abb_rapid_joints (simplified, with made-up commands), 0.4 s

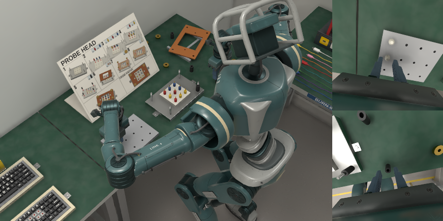R joints 73 60 -82 139 -101 91 -102, 293 -198 54, 0 0 -100, 0 -100 0, 34. L joints 113 79 -124 120 -92 78 -141, 361 360 53, 0 0 -100, 0 -100 0, 28. Torso joints 330. Base. Camera -385 871 1357, 43 -45 -78, -74 -68 -1
T_ROB_R: MoveAbsJ [72.9,60.5,-82.2,139.5,-100.8,91.5,-101.7], v10, fine, tool0;
T_ROB_R: g_MoveTo 33.6;
T_ROB_L: MoveAbsJ [112.7,79.3,-123.6,119.6,-91.8,78.5,-140.7], v10, fine, tool0;
T_ROB_L: g_MoveTo 28.2;
Set_torso [329.6];
Set_base [0.0,0.0,0.0];

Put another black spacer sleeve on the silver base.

T_ROB_R: MoveAbsJ [71.2,60.5,-86.5,138.6,-105.6,88.2,-101.9], v80, fine, tool0;
T_ROB_L: MoveAbsJ [112.9,79.4,-123.4,119.7,-91.6,78.7,-140.8], v10, fine, tool0;
Set_torso [327.9];
Set_base [-0.2,0.1,0.0];
